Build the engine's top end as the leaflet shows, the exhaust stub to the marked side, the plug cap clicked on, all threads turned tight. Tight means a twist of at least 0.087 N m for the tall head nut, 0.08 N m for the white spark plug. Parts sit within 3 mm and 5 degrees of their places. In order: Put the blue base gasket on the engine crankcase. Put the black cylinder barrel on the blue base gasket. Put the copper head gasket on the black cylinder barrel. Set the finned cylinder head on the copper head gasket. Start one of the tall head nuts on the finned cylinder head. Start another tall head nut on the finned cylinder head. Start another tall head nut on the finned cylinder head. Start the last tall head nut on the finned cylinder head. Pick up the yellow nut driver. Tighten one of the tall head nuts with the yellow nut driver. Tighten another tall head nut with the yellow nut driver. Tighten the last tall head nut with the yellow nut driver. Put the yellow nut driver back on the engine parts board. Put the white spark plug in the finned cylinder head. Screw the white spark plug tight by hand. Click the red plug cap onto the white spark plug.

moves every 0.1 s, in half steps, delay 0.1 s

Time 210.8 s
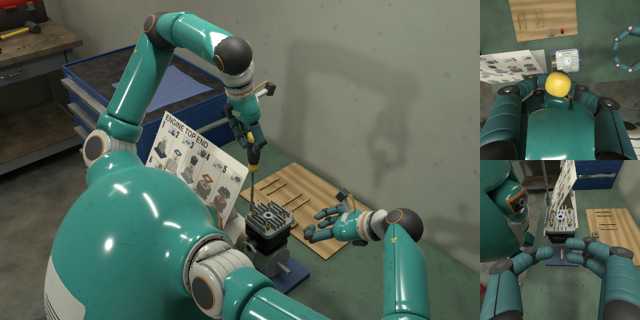C537 R544685427442556559571500570015t500483629i512516630m488516631e553662322 L507648450516598515551505414019t500519645i512477647m488488643e455600502

L501512502
L500508500
L500502500
L500500500
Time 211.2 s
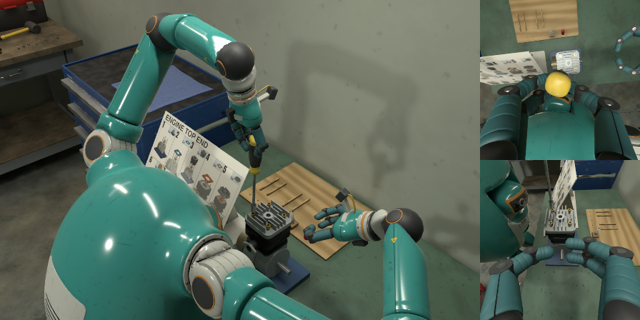C537 R544685427442556559571500570015t500483629i512516630m488516631e553662322 L507650450516598515551505414019t500519645i512477647m488488643e456601503

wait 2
L500500500
L501502498
L501504498
L501506498
L500506500
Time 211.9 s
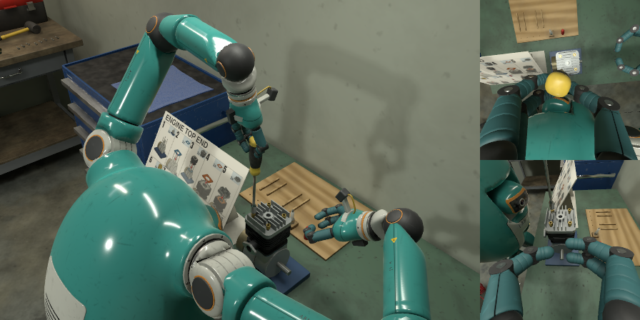C537 R544685427442556559571500570015t500483629i512516630m488516631e553662322 L507651450516598515551505414019t500519645i512477647m488488643e456601503

L500506500
L500508500
L500508500t500488496i500520493m500501500
L500498500
